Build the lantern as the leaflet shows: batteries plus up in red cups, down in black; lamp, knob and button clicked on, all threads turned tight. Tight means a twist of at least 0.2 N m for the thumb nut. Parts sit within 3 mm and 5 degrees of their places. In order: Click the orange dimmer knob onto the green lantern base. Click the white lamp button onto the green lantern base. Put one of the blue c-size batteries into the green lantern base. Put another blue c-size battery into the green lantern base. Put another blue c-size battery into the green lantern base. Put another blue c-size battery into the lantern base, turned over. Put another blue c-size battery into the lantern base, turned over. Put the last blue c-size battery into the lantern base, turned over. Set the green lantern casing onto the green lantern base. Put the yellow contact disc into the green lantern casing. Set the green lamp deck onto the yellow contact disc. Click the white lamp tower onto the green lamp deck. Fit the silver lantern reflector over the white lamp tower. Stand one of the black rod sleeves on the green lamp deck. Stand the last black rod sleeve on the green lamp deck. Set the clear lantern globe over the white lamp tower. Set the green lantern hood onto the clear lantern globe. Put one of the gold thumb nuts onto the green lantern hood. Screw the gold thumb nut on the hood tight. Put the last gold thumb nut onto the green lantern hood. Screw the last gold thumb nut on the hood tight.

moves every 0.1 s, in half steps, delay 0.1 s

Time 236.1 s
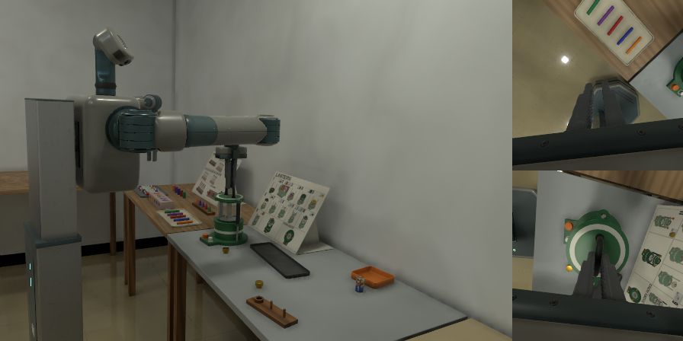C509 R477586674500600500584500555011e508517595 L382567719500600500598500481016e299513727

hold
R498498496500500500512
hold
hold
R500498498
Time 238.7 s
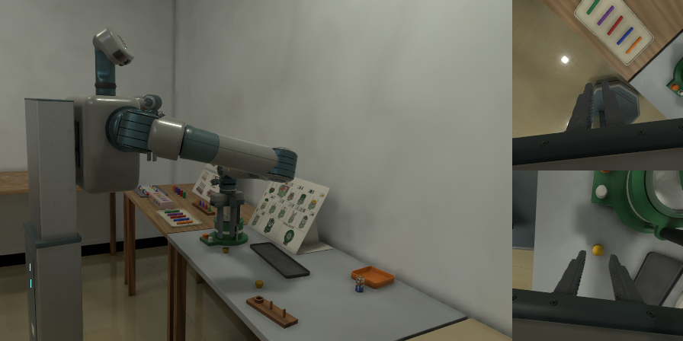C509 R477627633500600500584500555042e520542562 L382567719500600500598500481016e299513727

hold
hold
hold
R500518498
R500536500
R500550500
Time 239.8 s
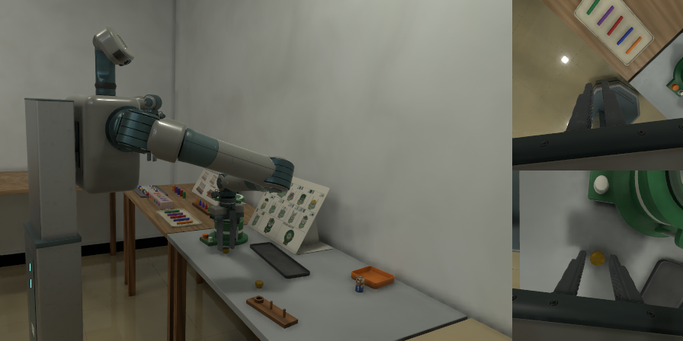C509 R477640633500600500584500554042e518550562 L382567719500600500598500481016e299513727

hold
hold
hold
R500498498500500500460
R500498498500500500460
R500498498500500500469
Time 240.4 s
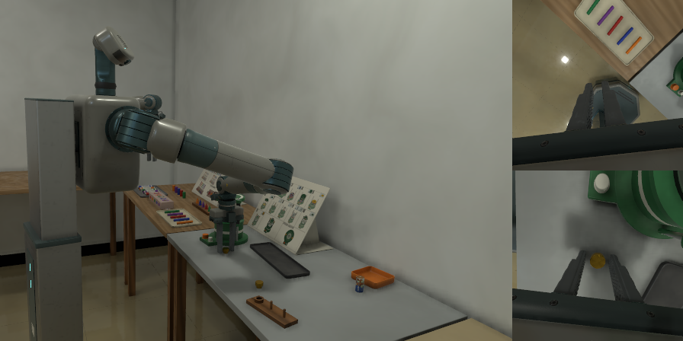C509 R477641633501600500584500554031e517551562 L382567719500600500598500481016e299513727

hold
R500486498
R500464498
R502436502500492500500
R505414510500476500500
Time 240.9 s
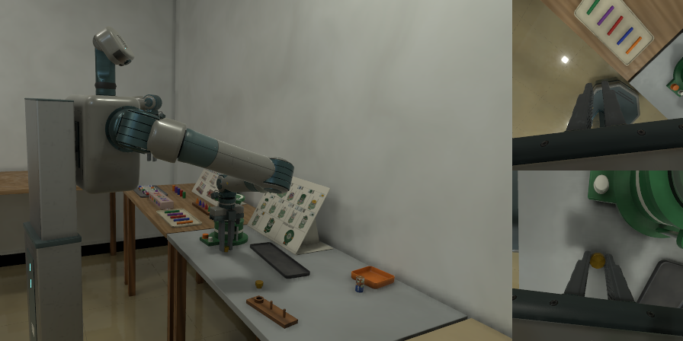C509 R477639633501600500584500554025e518550562 L382567719500600500598500481016e299513727

R507398520500462500500
R511386527500454500500e513416523
R511380529500450500500e511412523
R512376531500450500500e507412524
R512374531500450500500e503414524
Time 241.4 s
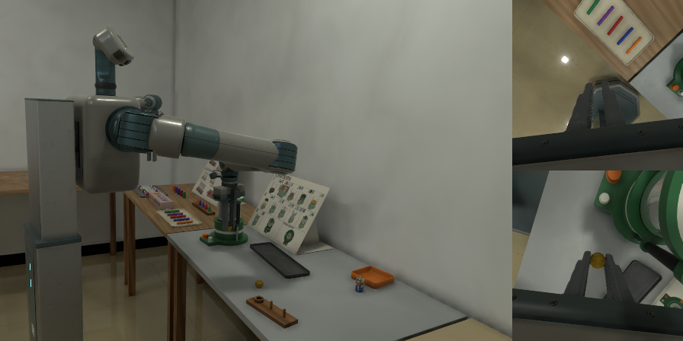C509 R479617638501600500566499575025e520536565 L382567719500600500598500481016e299513727

R514374531500450500500
R516378537500450500500
R520386547498450500500
R525404563500450500500
R530430576500450500500
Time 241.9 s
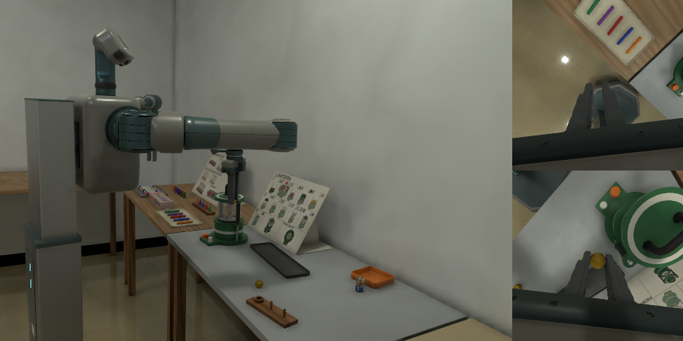C509 R482592647500600500535500594025e520519570 L382567719500600500598500481016e299513727

R528466572500458500500
R521502553500472500500
R513520529502486498500
R505520510502494498500
hold
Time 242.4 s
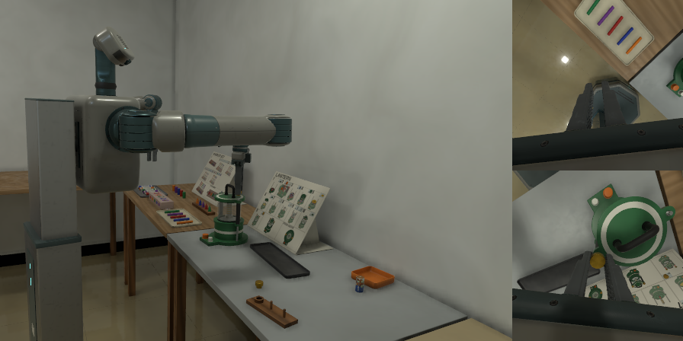C509 R487589659500600500513500599025e517516579 L382567719500600500598500481016e299513727

hold
hold
hold
R498500498
R498504498
R498508498
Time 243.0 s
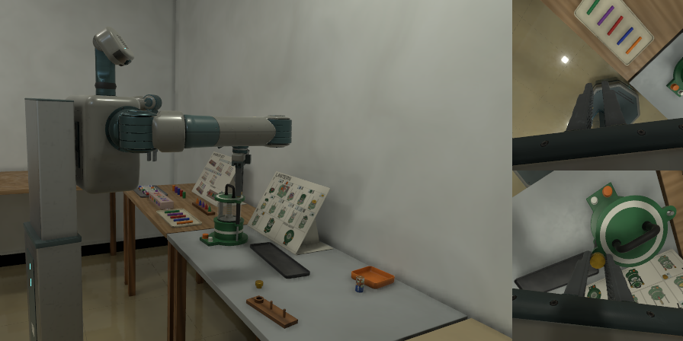C509 R487589659501600500512500599025e517517579 L382567719500600500598500481016e299513727

R498512498
R498512498
R498512496
R500510496
hold
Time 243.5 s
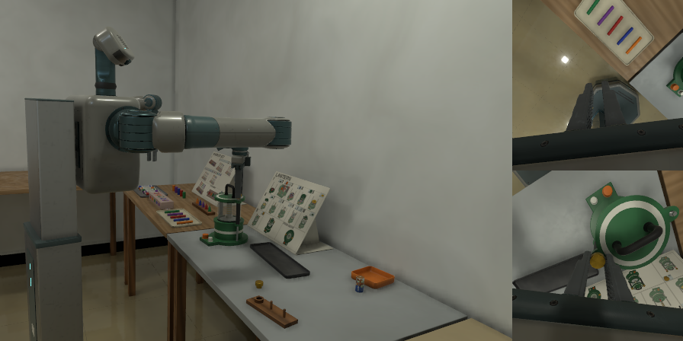C509 R487592659501600500512500599026e517518580 L382567719500600500598500481016e299513727

R498498496
hold
hold
hold
hold
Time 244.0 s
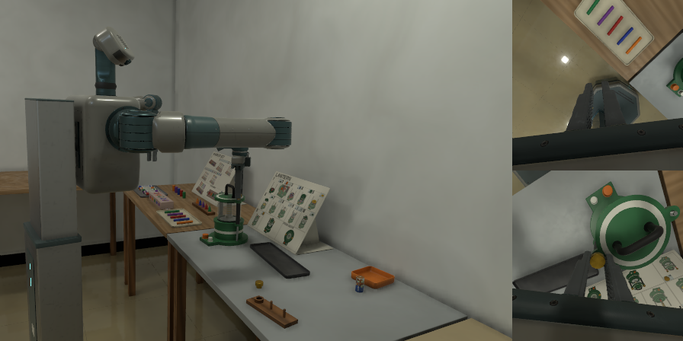C509 R487592659501600500512500599025e517518579 L382567719500600500598500481016e299513727

hold
R498498498500542500500
R498500498500586500500
R498500498500622500500
R498500498502632500500
R500500498502634500500
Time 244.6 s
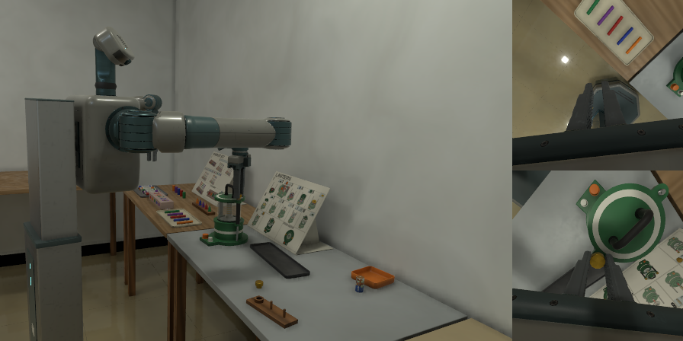C509 R487592659501600500547500588025e517518580 L382567719500600500598500481016e299513727

R500500498502634500500
R500500498502636500500
R500500498500636500500e500496504
R500500498500636500500
R500500498500636500500
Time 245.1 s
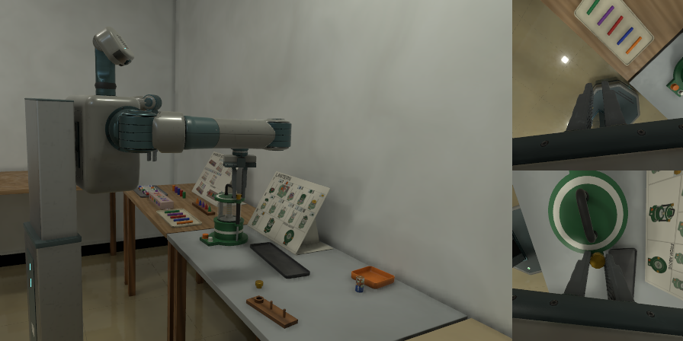C509 R487592659500600499599500512025e517519580 L382567719500600500598500481016e299513727

R500500496500636500500
R500500496500636500500
R500500496500636498500
R500500496500636498500
R500500496500636500500
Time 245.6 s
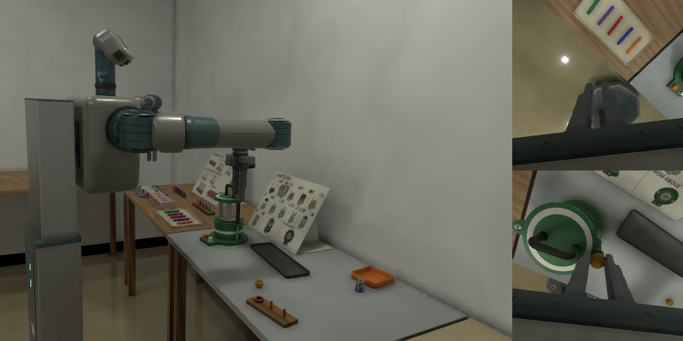C509 R487592659500600499566500425025e517519580 L382567719500600500598500481016e299513727

R500500496500636500500
R500500496500636500500
R500500496500636500500
R500500496500636500500
R500498496500628500500e500500500
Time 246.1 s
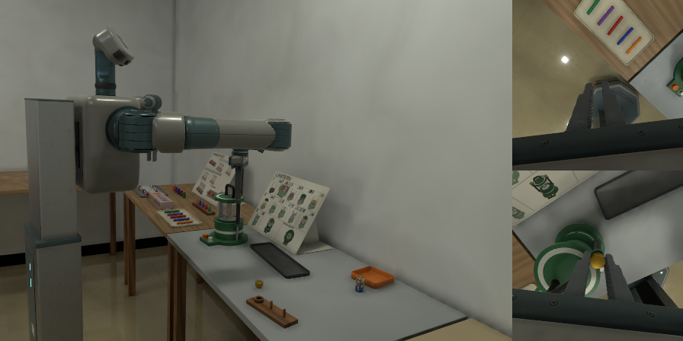C509 R487592659499600500475500403025e517520579 L382567719500600500598500481016e299513727

R500496496500592500500
R500494496500550500500
hold
hold
hold
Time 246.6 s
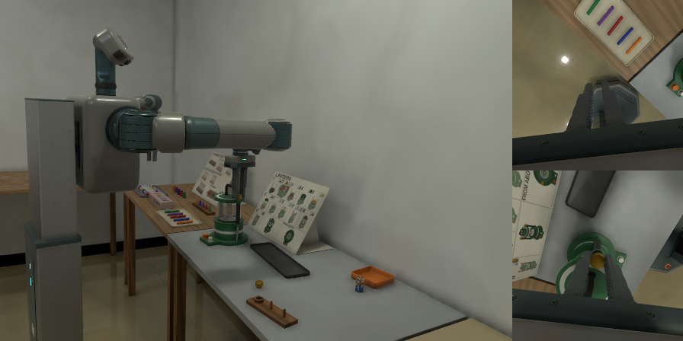C509 R487592659499600500425500434025e517519579 L382567719500600500598500481016e299513727

hold
R500494496500498498510
R500496496500488498500
R500498498500450498500
R500500498500408500500
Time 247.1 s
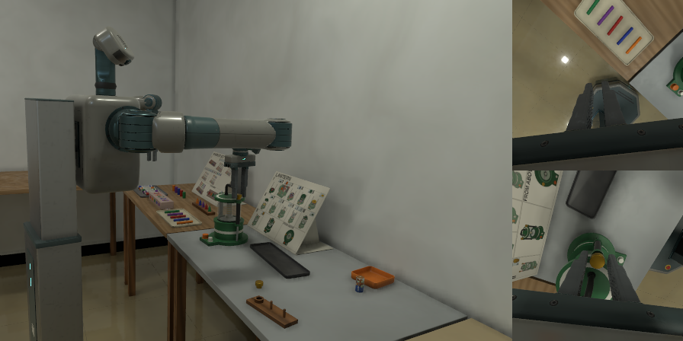C509 R487592659500600500427500432035e517519579 L382567719500600500598500481016e299513727

R500500500500374500500
R500498498500360500500
R500498498500356500500
R498498496500356500500e500492504
R498498498500356500500
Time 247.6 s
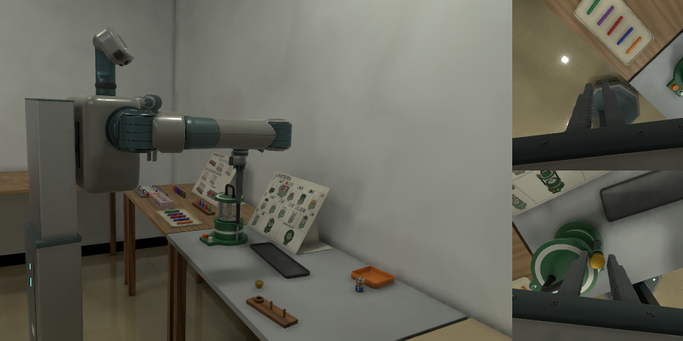C509 R487592659500600500507500400035e517519579 L382567719500600500598500481016e299513727

R500498498502356500500
R500498498500356500500
R500498496500356500500
R498498496500356500500
R498498496500356500500
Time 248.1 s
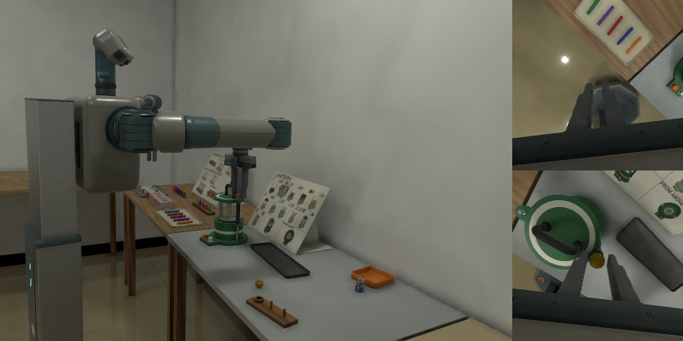C509 R487592659500600500589500454035e517518579 L382567719500600500598500481016e299513727

R498498496502356500500
R500498498502354500500
R500498498500354500500
R500498498500356500500
R500498498500356500500
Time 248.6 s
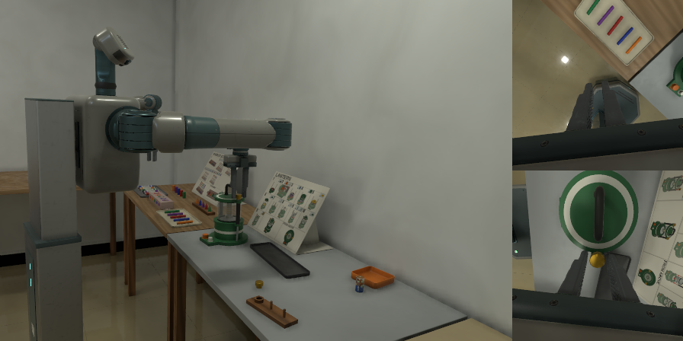C509 R487592659500600500585500553035e517519579 L382567719500600500598500481016e299513727

R500498498500356500500
R500498496500356500500e500496504
R498498496500356500500
R498498496500356500500
R498500496500354500500
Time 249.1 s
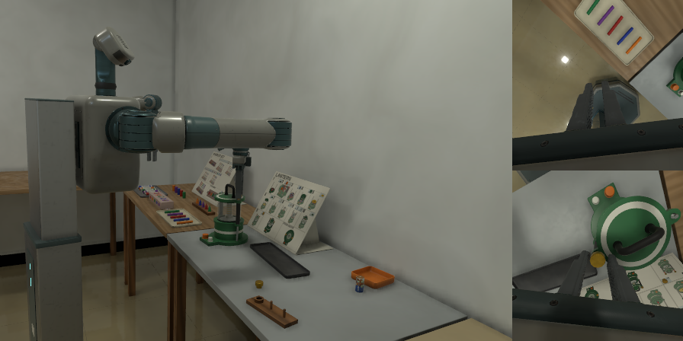C509 R487592659500600500498500600035e517519579 L382567719500600500598500481016e299513727

R500500496500354500500
R500498498500356500500
R500498498500356500500
R500498498500356500500
R498498498500356500500
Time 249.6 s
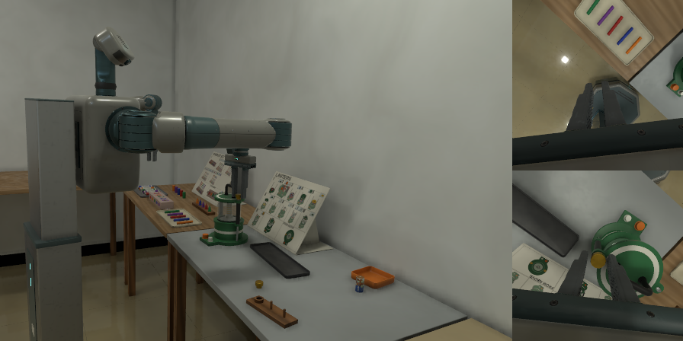C509 R487592659500600500413500549035e517519579 L382567719500600500598500481016e299513727

R500498498500364500465e500494504
R500498498500404500500
R500498496500456498500
R500498496500530498500
R500498496500588498500
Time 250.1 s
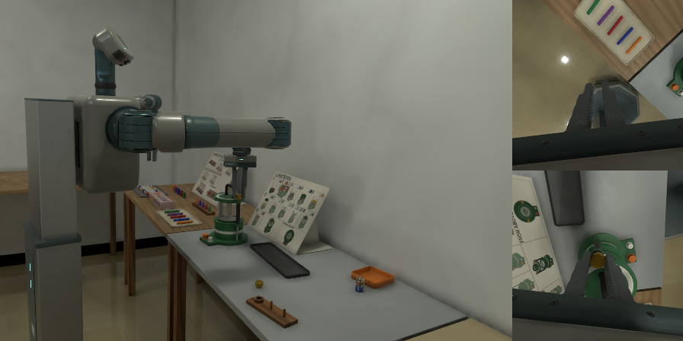C509 R487592659500600500402500481025e517518580 L382567719500600500598500481016e299513727

R500498496500624500500
R500498496500638500500
R500498496500642500500
R500498496500644500500
R500498496500646500500
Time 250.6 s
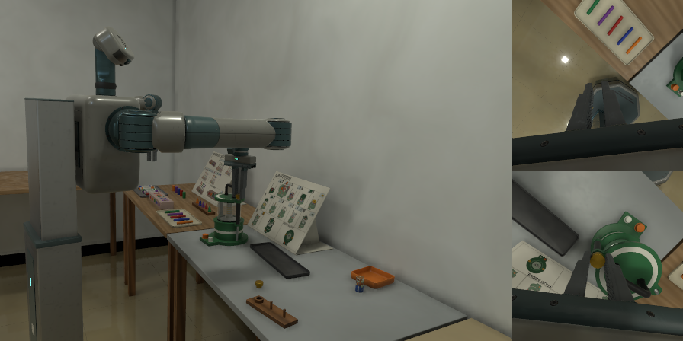C509 R487592659500600500423500563025e517519579 L382567719500600500598500481016e299513727

R500498496500646500500e500496504
R500498496500646500500
R500498496500644500500
R500498496500644500500
R500498496500644500500
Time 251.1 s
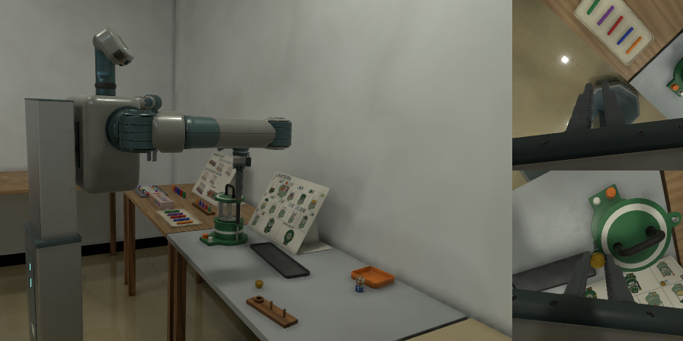C509 R487592659500600500515500599025e517518579 L382567719500600500598500481016e299513727

R500498496500644500500
R500498496500644500500
R500498496500646500500
R500498496500646500500
R500498496500646500500e498498506
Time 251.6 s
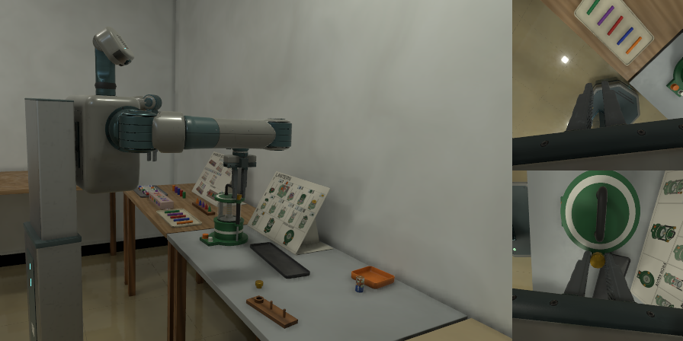C509 R487592659500600500593500538025e517519579 L382567719500600500598500481016e299513727

R500498496500644500500
R500498496500644500500
R500498496500644500500
R500498496500644500500
R500498496500644500500
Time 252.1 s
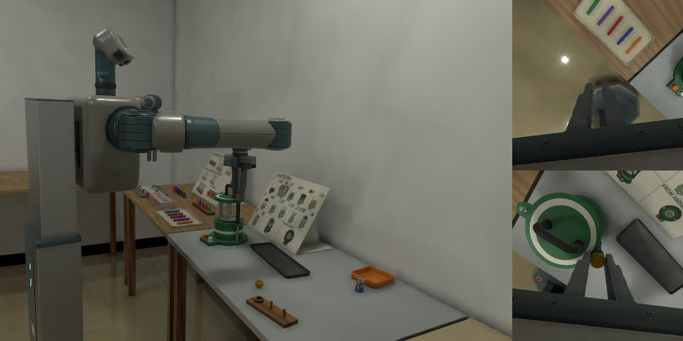C509 R487592659500600500580500440025e517519579 L382567719500600500598500481016e299513727

R500498496500644500500e498500506
R500498496500646500500
R500498496500646500500
R500498496500646500500
R500498496500644500500
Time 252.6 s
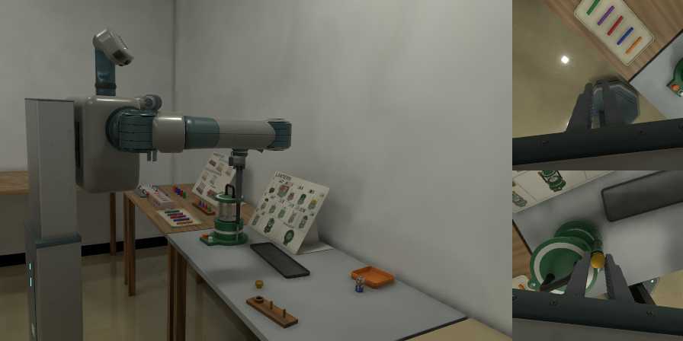C509 R487592659500600500489500401025e517519579 L382567719500600500598500481016e299513727

R500498496500636500500e498498506
R500498496500598500500
R500498496500554500500
hold
hold
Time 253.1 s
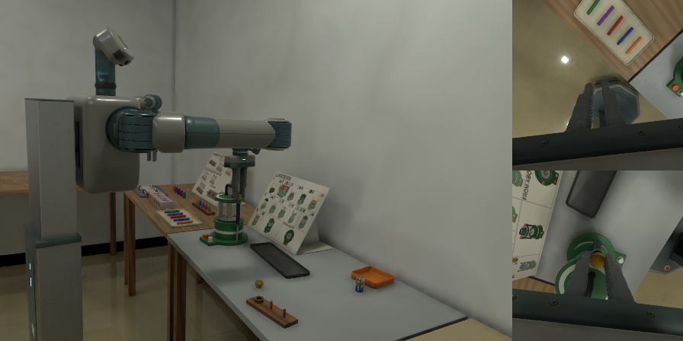C509 R487592659500600500425500434025e517519579 L382567719500600500598500481016e299513727

hold
hold
R502498498500498500510
R502500498502488500500
R502500498502450500500
R498500498502408500500
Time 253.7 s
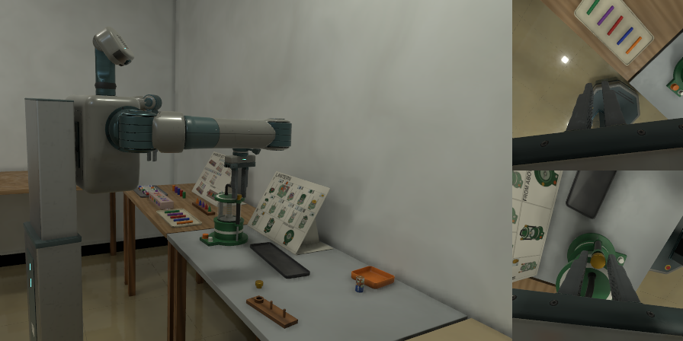C509 R487592659500600500426500432035e517519579 L382567719500600500598500481016e299513727

R498498498500374498500
R498498498500360498500
R498498498500356500500
R500498498500356500500
R500498496500356500500
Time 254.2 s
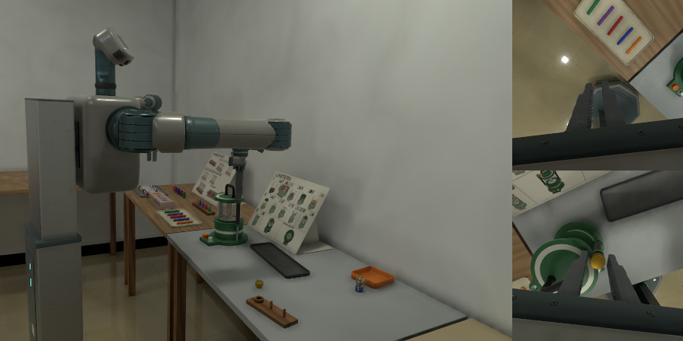C509 R487592659500600500507500400035e517519579 L382567719500600500598500481016e299513727

R500498496500356500500
R498498496500356500500
R498498498500356500500e500496500
R498498498502354500500
R500498498500354500500
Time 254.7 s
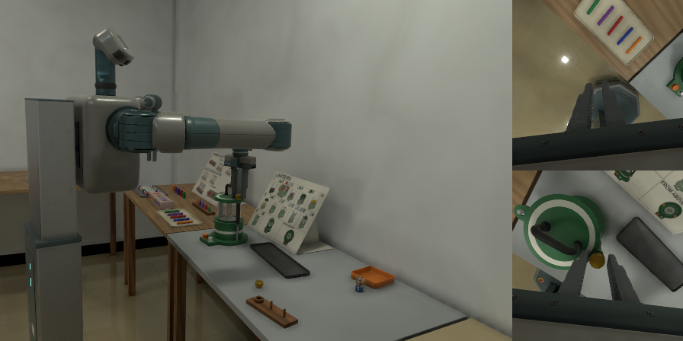C509 R487592659500600500589500454035e517520579 L382567719500600500598500481016e299513727

R500498496500356500500
R500498496500356500500
R500498498500356502500
R500498498500356500500
R500498498500356500500
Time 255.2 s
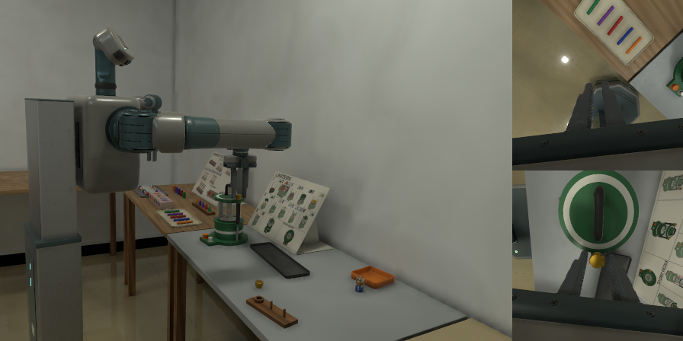C509 R487592659500600500585500553035e517519579 L382567719500600500598500481016e299513727

R498498496500356500500
R498498496500354500500
R500498496500354500500e500492504
R500498498500356500500
R500498498500356500500
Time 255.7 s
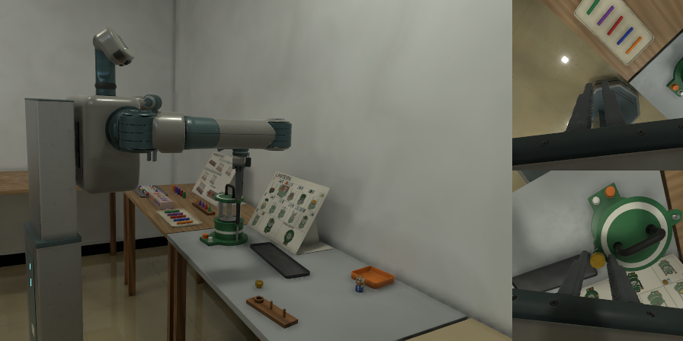C509 R487592659500600500497500600035e517519579 L382567719500600500598500481016e299513727

R498498498500356500500
R500498496500356500500
R500498496500356500500
R500498496500356500500
R500498498500356500500
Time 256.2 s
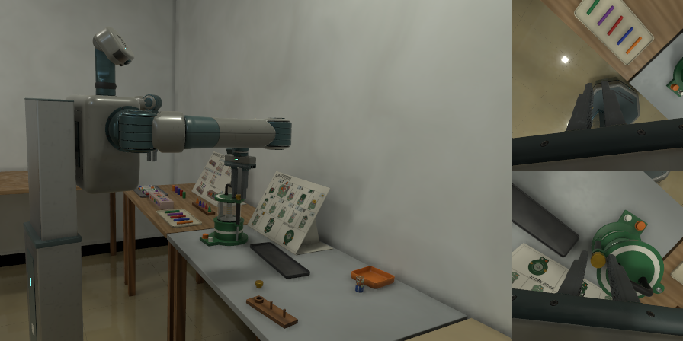C509 R487592659500600500413500549035e517519579 L382567719500600500598500481016e299513727

R500498498500362500465
R500498498500402500500
R500500496500456498500
R500500496500530498500
R500500496500588498500
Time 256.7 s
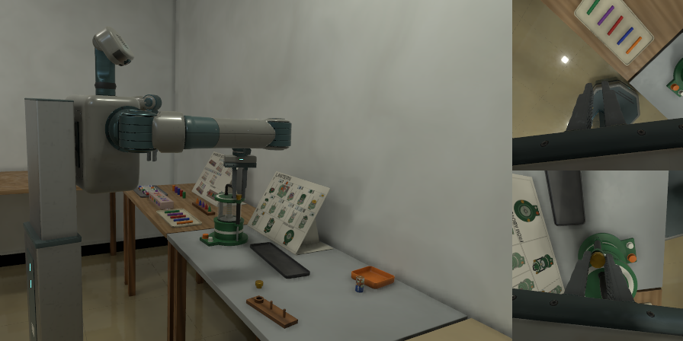C509 R487592659500600500402500481025e517519579 L382567719500600500598500481016e299513727

R500500496500626500500e500496504
R500500496500640500500
R500500496500644500500
R500500496500644500500
R500500496500644500500
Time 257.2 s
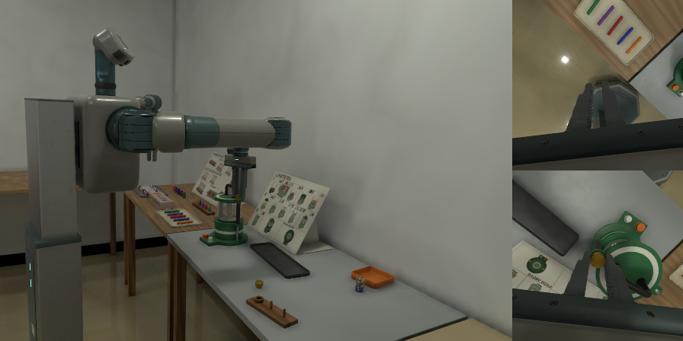C509 R487592659500600500423500563025e517518579 L382567719500600500598500481016e299513727

R500500496500644500500
R500500498500646500500
R500500498500646500500
R500500498500646500500
R500500498500644500500
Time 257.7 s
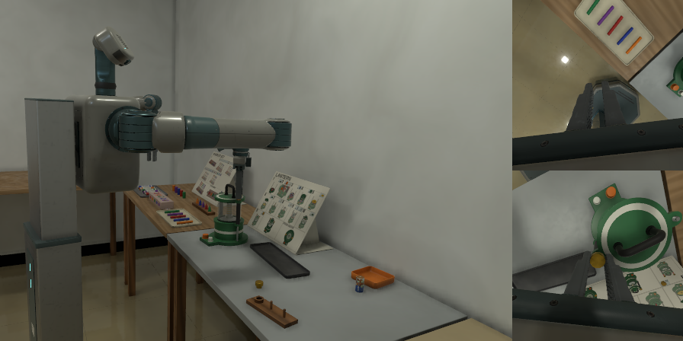C509 R487592659500600500515500599025e517519579 L382567719500600500598500481016e299513727

R500500498500644500500e498500506
R500500498500644500500
R500500498500644500500
R500500498500644500500
R500500498500646500500
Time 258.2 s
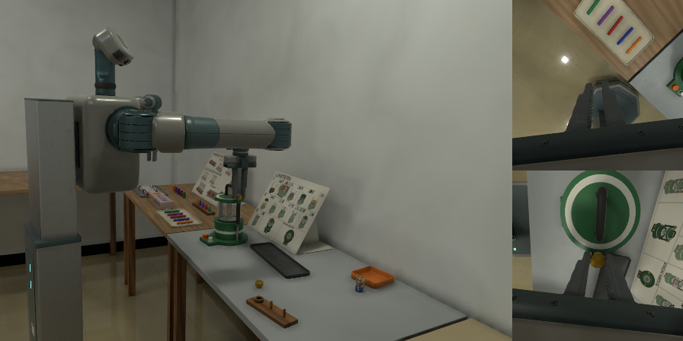C509 R487592659500600500593500538025e517519579 L382567719500600500598500481016e299513727

R500500498500646500500e498500506
R500500498500646500500
R500500498500644500500
R500500498500644500500
R500500498500644500500
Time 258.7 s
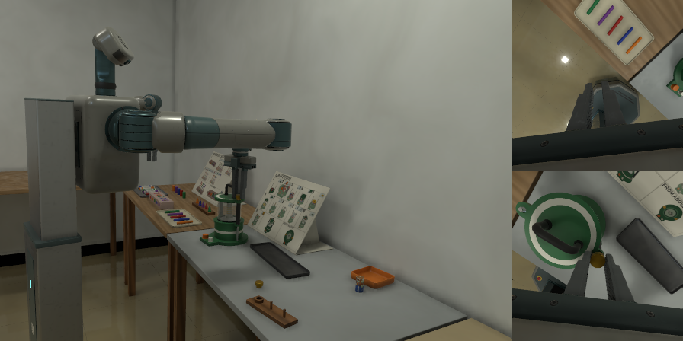C509 R487592659500600500580500440025e517519579 L382567719500600500598500481016e299513727

R500500498500644500500
R502500498500644500500e498500506
R502500498500644500500
R502500498500646498500
R502500498500646498500
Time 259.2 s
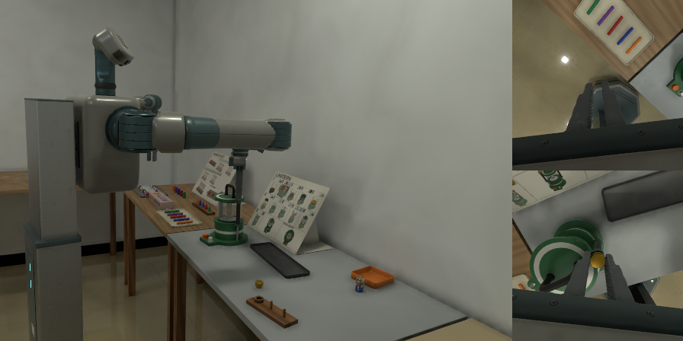C509 R487592659499600500490500401025e517520579 L382567719500600500598500481016e299513727

R502500498500638498500
R502500498500598500500
R502500498500554500500
hold
hold
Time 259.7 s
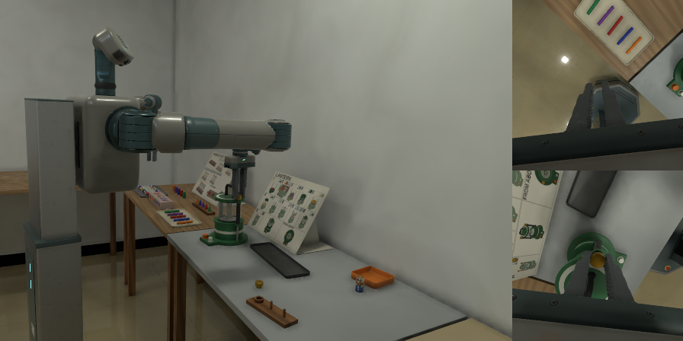C509 R487592659500600500425500434025e517520579 L382567719500600500598500481016e299513727

hold
hold
R500498498500500500500
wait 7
R500498496500498500510
R500498496500488500500
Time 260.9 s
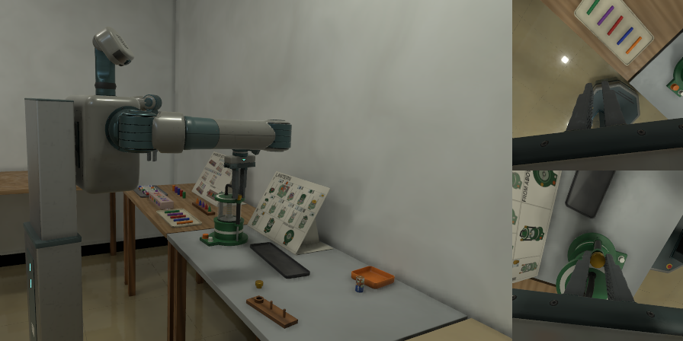C509 R487592659500600500424500435025e517520579 L382567719500600500598500481016e299513727

R500498496500450500500
R500498498500408500500
R500498498500374500500
R498498498500360500500
R498498498500356500500
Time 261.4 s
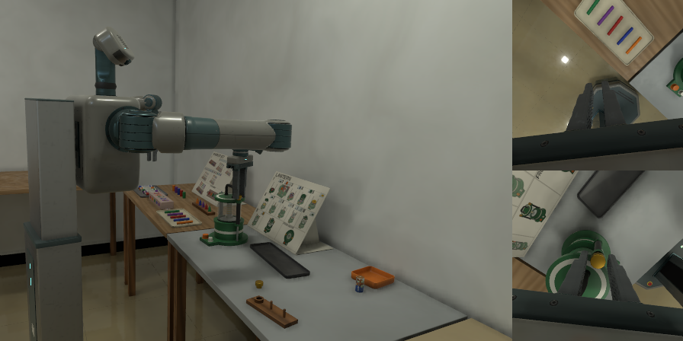C509 R487592659500600500457500410035e517520579 L382567719500600500598500481016e299513727

R498498498502356500500
R500498496502356500500
R500498496502356500500
R500498496500356500500
R498498498500356500500e498494506
